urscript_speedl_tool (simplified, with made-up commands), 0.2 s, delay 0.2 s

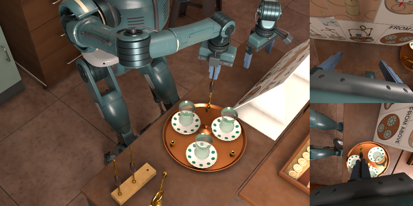R 189 924 895, 0 100 -1, 94 0 -34, 5. L 372 988 1046, 0 100 1, -77 1 -64, 110. Base. Camera 1119, -1 77 64, 100 1 0

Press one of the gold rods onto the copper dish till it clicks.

right: speedl(in_tool([0.004, -0.001, 0.032, 0.00, 0.00, 0.00]), a=5)
right: rq_move(255)
left: speedl(in_tool([0.000, 0.000, 0.000, 0.00, 0.00, 0.00]), a=5)
left: rq_move(0)
set_base([0.000, 0.000, 0.00])
